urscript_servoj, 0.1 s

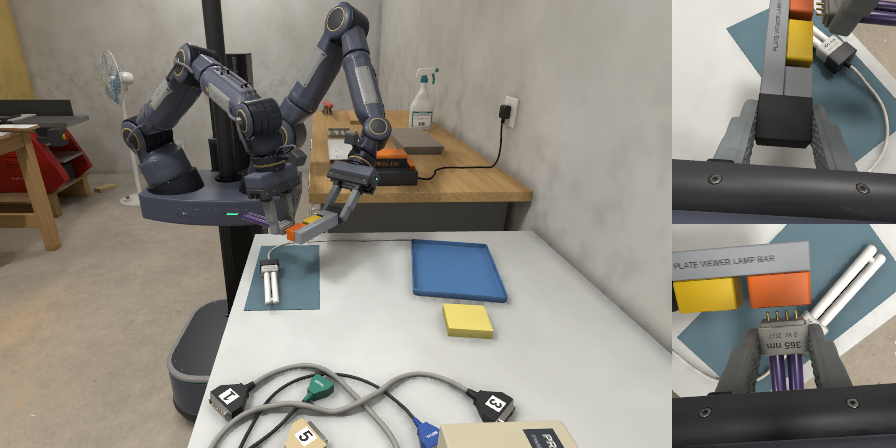R joints -60 73 -32 50 22 67 161, 477 253 121, 7 16 -98, 83 -55 -3, 36. L joints 75 12 31 119 47 38 59, 404 363 121, 61 -41 -67, -56 -83 0, 39. Torso joints 474. Camera 1281 384 479, -91 -2 -40, -2 100 1
servoj([-1.0438, 1.2655, -0.5607, 0.8807, 0.3833, 1.1684, 2.8066]) # right
rq_move(171) # right
servoj([1.3071, 0.2155, 0.5469, 2.0823, 0.8134, 0.6677, 1.0261]) # left
rq_move(163) # left
set_torso([0.474])

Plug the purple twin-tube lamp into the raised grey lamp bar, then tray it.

servoj([-1.0484, 1.2677, -0.5658, 0.8800, 0.3820, 1.1630, 2.8174]) # right
rq_move(193) # right
servoj([1.3090, 0.2160, 0.5474, 2.0820, 0.8165, 0.6696, 1.0225]) # left
rq_move(255) # left
